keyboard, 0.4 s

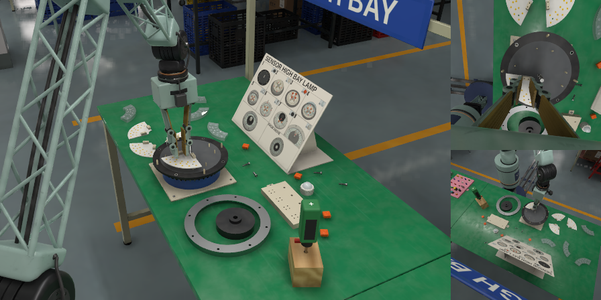R -150 791 1232, 3 100 -7, 90 0 43, 21. Camera 913, 0 54 84, 100 1 0

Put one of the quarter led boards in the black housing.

> f9 w1 i1 l1 x11
